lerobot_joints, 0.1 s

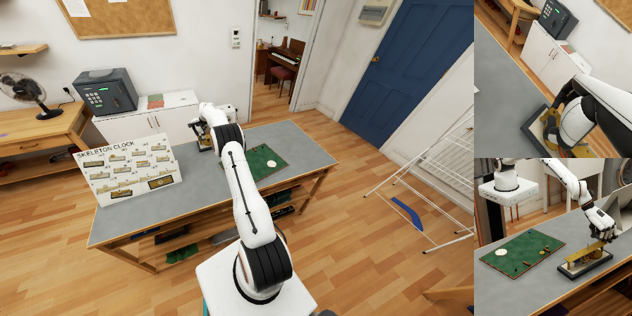R joints 12 59 52 9 42 -43, 895 -118 88, 0 -1 -100, 99 13 0, 8, tips 25 46 154, 25 86 157, 9 63 89, -15 60 80, -31 60 72. Torso joints 535. Camera 13 114 783, 60 -36 -72, -52 -86 0
{"j1.pos": 12.4, "j2.pos": 58.5, "j3.pos": 51.7, "j4.pos": 8.9, "j5.pos": 41.8, "j6.pos": -43.2, "grip.pos": 6, "thumb_x.pos": 24.5, "thumb_y.pos": 45.5, "thumb_z.pos": 154.0, "index_x.pos": 25.1, "index_y.pos": 86.0, "index_z.pos": 156.6, "middle_x.pos": 9.0, "middle_y.pos": 63.3, "middle_z.pos": 89.4, "ring_x.pos": -14.6, "ring_y.pos": 60.2, "ring_z.pos": 79.8, "little_x.pos": -31.1, "little_y.pos": 59.7, "little_z.pos": 72.2, "t1.pos": 534.9}

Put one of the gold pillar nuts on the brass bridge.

{"j1.pos": 12.4, "j2.pos": 58.3, "j3.pos": 52.0, "j4.pos": 9.0, "j5.pos": 41.7, "j6.pos": -43.2, "grip.pos": 7, "thumb_x.pos": 24.4, "thumb_y.pos": 44.0, "thumb_z.pos": 154.2, "index_x.pos": 25.0, "index_y.pos": 87.6, "index_z.pos": 156.8, "middle_x.pos": 9.1, "middle_y.pos": 63.4, "middle_z.pos": 89.3, "ring_x.pos": -14.9, "ring_y.pos": 60.7, "ring_z.pos": 79.7, "little_x.pos": -30.3, "little_y.pos": 58.9, "little_z.pos": 72.4, "t1.pos": 534.9}
